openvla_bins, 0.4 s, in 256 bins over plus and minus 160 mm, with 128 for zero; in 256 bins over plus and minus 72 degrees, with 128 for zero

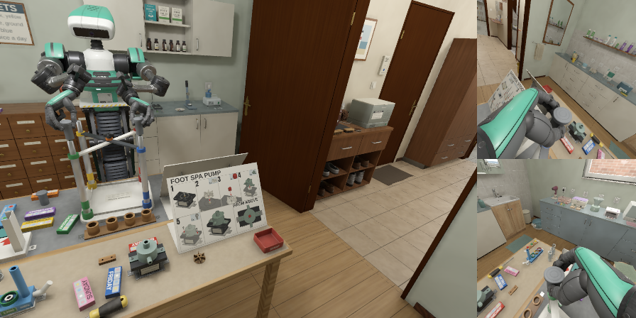R -625 -119 875, 31 95 7, -72 28 -63, 20, tips 15 28 124, 24 62 126, 6 63 125, -10 43 56, -22 42 51. L -402 -146 977, 1 88 -48, -99 -5 -10, 22, tips 14 -27 124, 23 -63 125, 6 -64 125, -10 -43 56, -22 -42 51. Base. Camera 772, 8 -89 -44

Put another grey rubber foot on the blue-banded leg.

127 132 130 127 127 129 14 128 128 128 128 128 128 128 128 128 128 128 128 128 128 128 129 132 130 128 128 128 18 128 128 128 128 128 128 128 128 128 128 128 128 128 128 128 128 128 128
